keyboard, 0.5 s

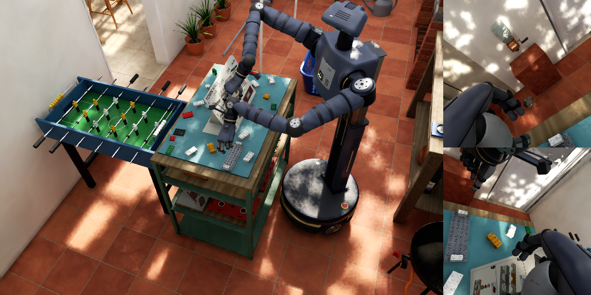R -25 1302 1439, -2 100 -1, -82 -2 -58, 57, tips 15 11 124, 24 82 126, 6 83 125, -10 40 66, -22 39 59. L -82 1364 1171, 0 100 -4, 38 4 93, 27, tips 15 -26 125, 23 -68 125, 7 -68 126, -10 -40 66, -22 -39 60. Base. Camera 2437, -5 76 65, 100 7 0

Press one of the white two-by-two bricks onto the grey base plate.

R> a15 r71 w120 e24 x1
